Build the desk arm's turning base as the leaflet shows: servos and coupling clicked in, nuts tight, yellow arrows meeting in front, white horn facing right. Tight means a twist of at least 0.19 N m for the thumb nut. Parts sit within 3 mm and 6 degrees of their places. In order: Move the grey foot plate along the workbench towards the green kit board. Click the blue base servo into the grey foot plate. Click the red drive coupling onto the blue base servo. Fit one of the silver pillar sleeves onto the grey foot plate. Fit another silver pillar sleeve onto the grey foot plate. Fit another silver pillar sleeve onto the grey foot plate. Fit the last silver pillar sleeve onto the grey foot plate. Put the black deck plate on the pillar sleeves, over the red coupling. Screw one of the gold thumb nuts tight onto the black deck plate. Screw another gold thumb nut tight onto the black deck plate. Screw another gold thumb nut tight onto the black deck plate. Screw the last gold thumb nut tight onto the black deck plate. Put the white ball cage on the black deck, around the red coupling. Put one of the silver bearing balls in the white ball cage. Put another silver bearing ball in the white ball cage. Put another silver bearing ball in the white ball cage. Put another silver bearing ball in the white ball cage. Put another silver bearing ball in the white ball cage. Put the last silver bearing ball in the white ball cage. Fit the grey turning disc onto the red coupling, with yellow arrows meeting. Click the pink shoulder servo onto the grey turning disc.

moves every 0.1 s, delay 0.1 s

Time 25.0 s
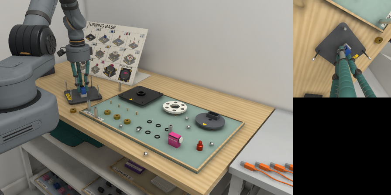C526 R428618526500600499544499410024e424496494

R500509500
R500511500
R500512500
hold
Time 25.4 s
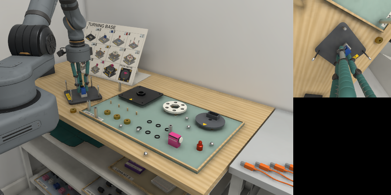C526 R427618526500600499544499410024e424496494

hold
R500508500
R500503500
R501500500
